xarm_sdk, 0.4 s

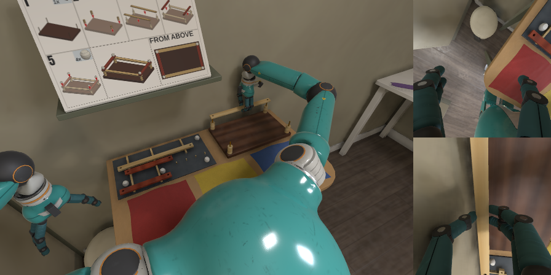R 552 -462 105, 12 -4 -99, -98 15 -13, 17, tips 0 -16 146, 12 17 147, -12 17 146. L 331 329 184, 1 -1 -100, 34 -94 1, 126, tips 0 75 145, 12 -74 147, -12 -74 147. Base. Camera -74 147 719, 61 -38 -69, -55 -84 -3
right.set_servo_cartesian([552.4, -462.2, 104.6, -172.8, -1.2, -98.8])
right.set_gripper_position(111)
right.move_thumb(0.0, -16.4, 145.5)
right.move_index(11.5, 17.4, 146.5)
right.move_middle(-11.5, 17.1, 146.3)
left.set_servo_cartesian([330.7, 329.4, 184.2, 179.6, -0.2, 19.9])
left.set_gripper_position(850)
left.move_thumb(0.0, 75.1, 145.4)
left.move_index(11.5, -74.1, 146.5)
left.move_middle(-11.5, -74.1, 146.5)
base.move(0.0, 0.0, 0.0)

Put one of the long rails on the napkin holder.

right.set_servo_cartesian([553.1, -460.8, 103.9, -170.3, -1.3, -98.6])
right.set_gripper_position(11)
right.move_thumb(0.0, -2.5, 139.9)
right.move_index(11.5, 4.4, 142.1)
right.move_middle(-11.5, 4.1, 141.3)
left.set_servo_cartesian([331.5, 329.5, 183.9, 179.6, -0.1, 19.9])
base.move(0.1, 0.0, 0.0)
